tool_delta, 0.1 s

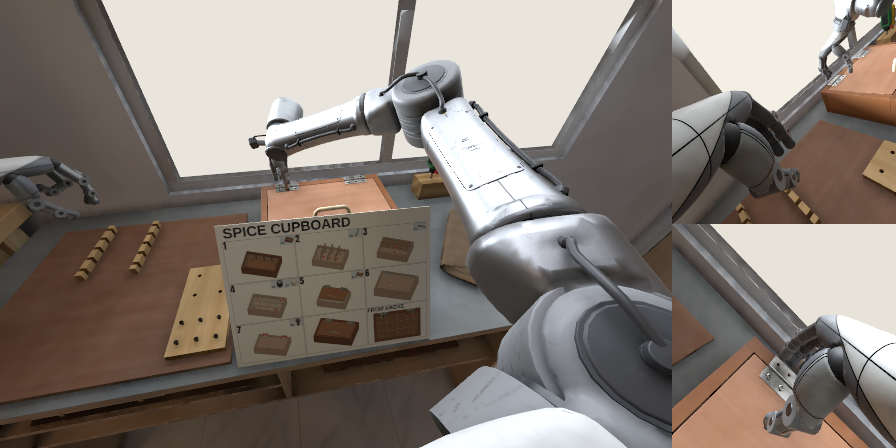R -168 445 707, 5 99 -11, -40 12 91, 69, tips 12 8 133, 25 93 135, 7 93 135, -11 94 131. L -521 330 429, 25 96 15, -29 22 -93, 24, tips 15 -30 134, 26 -70 135, 6 -70 136, -11 -44 71. Base. Head -30 41. Camera 591, 0 66 75, 100 0 0

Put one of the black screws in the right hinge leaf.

R501495487500500500499t500500500i500500500m500500500r500499500 L500500500500500500499t500500500r500500500 B500500500
